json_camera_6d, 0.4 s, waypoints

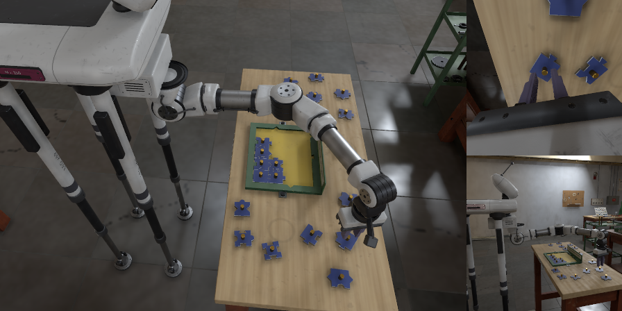R 335 222 935, 1 62 78, -99 12 -8, 26. Base. Camera 916, 0 -62 -78
{"arm": {"position": [0.335, 0.222, 0.935], "rotation": [0.143, 0.774, -0.617, -0.990, 0.115, -0.084], "gripper": 0.026}, "base": [0.000, 0.000, 0.000]}

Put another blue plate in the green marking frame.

{"arm": {"position": [0.336, 0.234, 0.951], "rotation": [0.143, 0.773, -0.618, -0.990, 0.116, -0.084], "gripper": 0.026}, "base": [0.000, 0.000, 0.000]}
